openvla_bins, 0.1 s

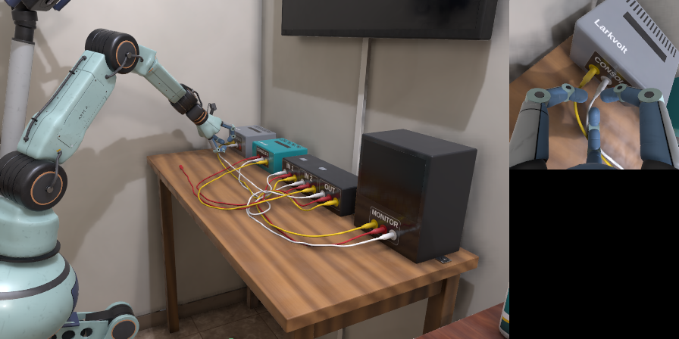R -103 -94 1545, 53 54 65, 65 23 -72, 24, tips 0 -19 132, 17 9 132, -19 11 132. Base. Camera 436, 1 -95 -31

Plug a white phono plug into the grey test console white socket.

123 122 122 127 125 127 42 128 128 128 128 128 128 129 128 129 128 128 128
